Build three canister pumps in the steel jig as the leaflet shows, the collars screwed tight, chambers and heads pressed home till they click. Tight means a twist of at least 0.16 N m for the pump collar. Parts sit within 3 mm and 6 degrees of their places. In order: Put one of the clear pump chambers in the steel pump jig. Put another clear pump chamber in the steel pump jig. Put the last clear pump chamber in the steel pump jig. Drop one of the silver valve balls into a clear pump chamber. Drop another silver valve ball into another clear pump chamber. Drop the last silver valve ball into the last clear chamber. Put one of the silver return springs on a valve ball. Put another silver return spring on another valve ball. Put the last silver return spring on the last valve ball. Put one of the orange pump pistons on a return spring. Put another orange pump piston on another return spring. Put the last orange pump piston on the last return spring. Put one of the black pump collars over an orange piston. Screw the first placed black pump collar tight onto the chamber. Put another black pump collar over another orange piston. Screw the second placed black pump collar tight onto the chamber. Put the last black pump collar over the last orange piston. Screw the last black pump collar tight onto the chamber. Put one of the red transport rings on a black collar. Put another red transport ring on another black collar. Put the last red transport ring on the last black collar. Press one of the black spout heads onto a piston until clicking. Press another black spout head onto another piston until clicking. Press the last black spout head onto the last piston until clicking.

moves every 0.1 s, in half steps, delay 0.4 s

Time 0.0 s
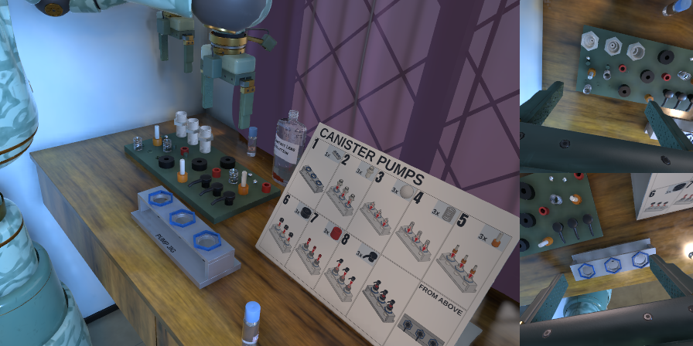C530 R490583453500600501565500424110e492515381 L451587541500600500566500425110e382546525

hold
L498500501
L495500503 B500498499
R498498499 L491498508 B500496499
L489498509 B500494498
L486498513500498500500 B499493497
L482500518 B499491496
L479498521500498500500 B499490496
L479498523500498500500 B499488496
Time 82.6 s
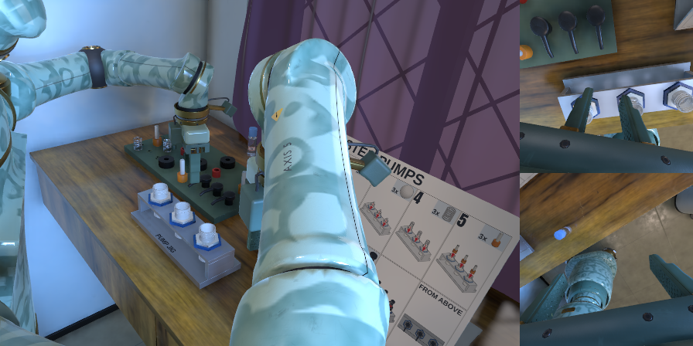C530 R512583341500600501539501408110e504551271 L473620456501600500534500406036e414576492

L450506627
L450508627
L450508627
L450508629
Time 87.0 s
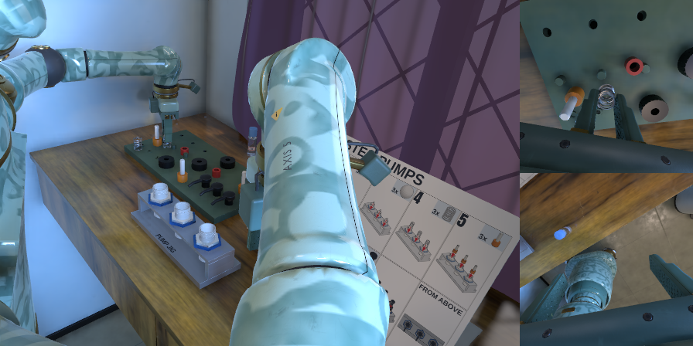C530 R512583341500600501539500408110e504551271 L445636533500600500535500406022e383579495

L536468377
L536474377
L535478375
L535480373
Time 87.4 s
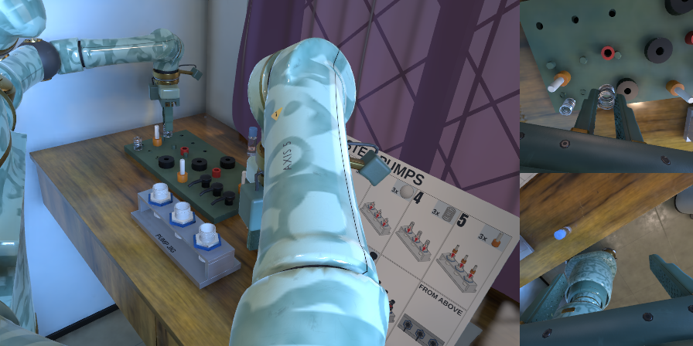C530 R512583341500600501539500408110e504551271 L448624521500600501535501406022e381575495

L536482371
L536486371
L538490371
L537492373
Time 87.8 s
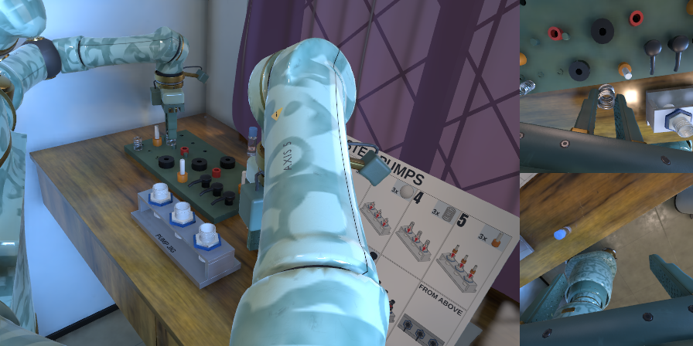C530 R512583341500600501539500408110e504551272 L456617492501600501535501406022e386575496

L536496371
L535500373
L532516384
L526528404
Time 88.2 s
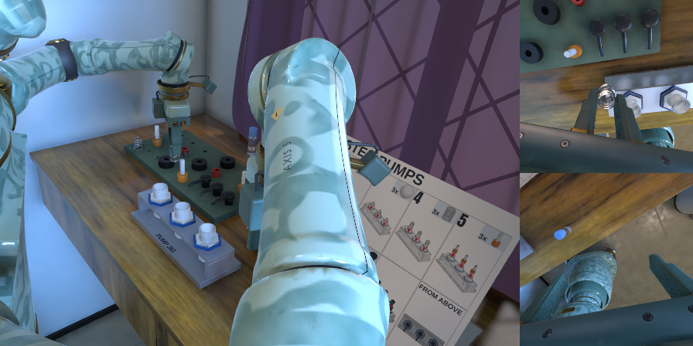C530 R512583341500600501539500408110e504551272 L463615466500600501535501406022e402574495

L514526444
L505516476
L499508496
hold
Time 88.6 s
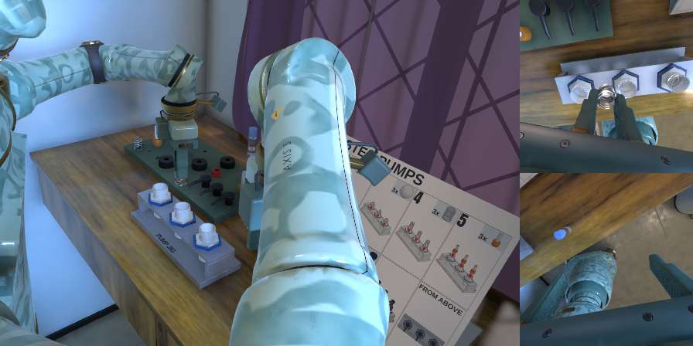C530 R512583340500600501539500408110e504551272 L469615444500600501535501406022e417573491

hold
L500500500
L500504500
L498508499499500502500
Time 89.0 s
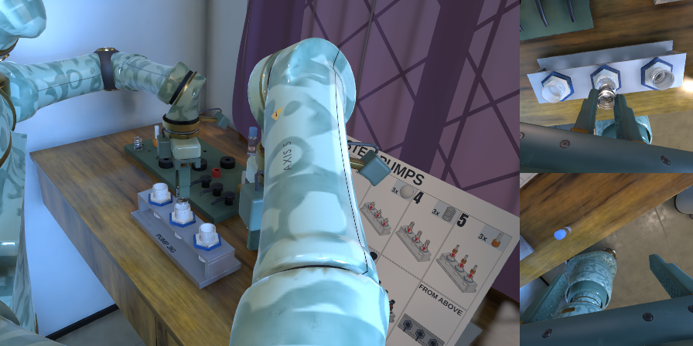C530 R512583341500600501539500408110e504551272 L471620437500600500535500406022e422576489

L498510499
L498510499
L498510499
L498510499
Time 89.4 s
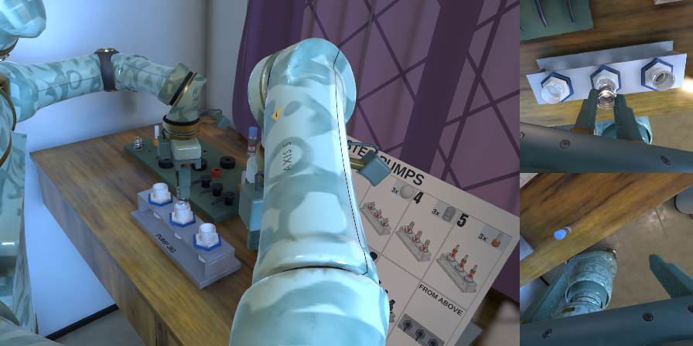C530 R512583341500600501539501408110e504551271 L471620437500600500535500406022e422576489

L500512500
L500512500
L498512499
L498510499
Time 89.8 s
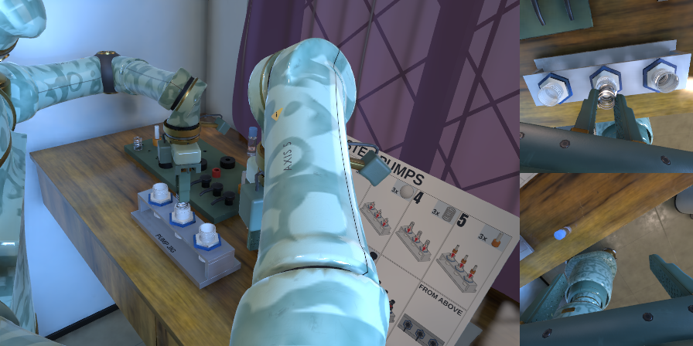C530 R512583341500600501539501408110e504551271 L471623437499600500535500406022e422578489

L500510500
L500510500
L498508499500500500510
L498504499
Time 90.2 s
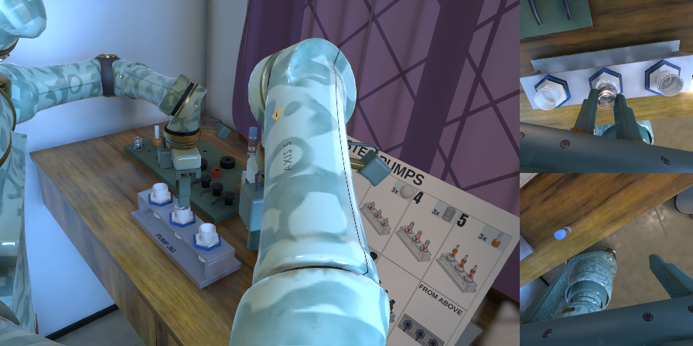C530 R512583341500600501539501408110e504551271 L471625437499600500535500406022e422579489

hold
hold
hold
hold
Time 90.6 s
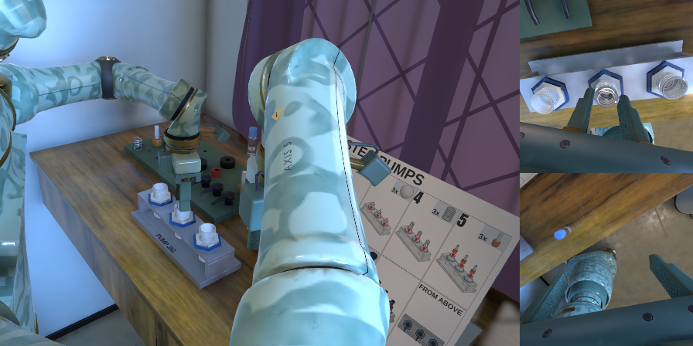C530 R512583341500600501539501408110e504551271 L471627437499600500535500406032e422580489

L500486500
L496472505
L481462536
L461462574
L445476603
L438492617500500500504
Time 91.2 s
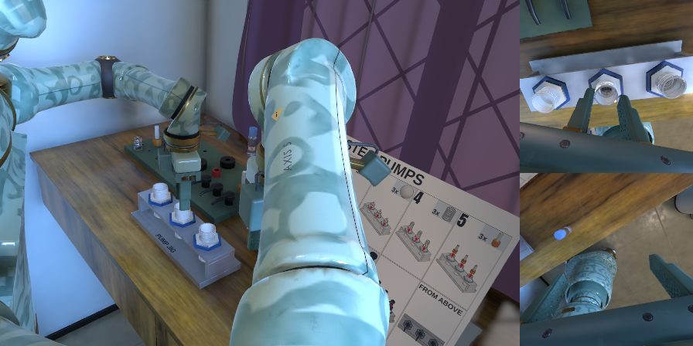C530 R512583341500600501539501408110e504551271 L471626437500600500535500406032e422580489

L437504623
L437510623
L437514623
L435514623
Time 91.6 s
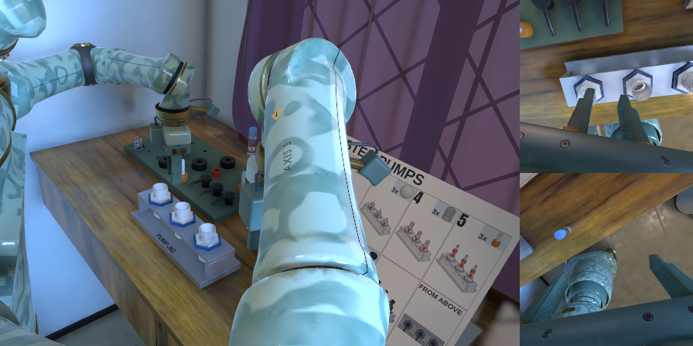C530 R512583341500600501539501408110e504551271 L462620456500600500535500406034e402575495

L437516623
L437518623
L437520623
L437520623
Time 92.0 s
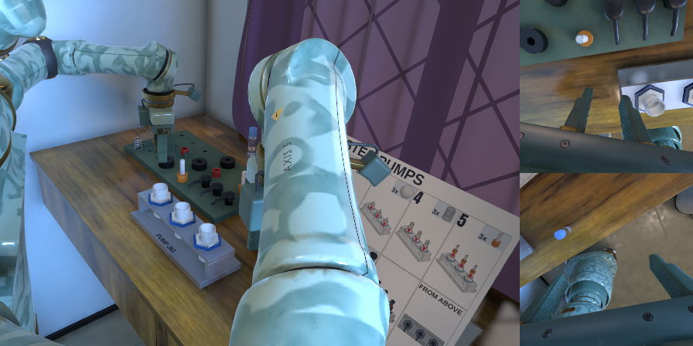C530 R512583341500600501539501408110e504551271 L449622482500600499535499406036e379573495

L438520619
L438520617
L450524598
L461528574
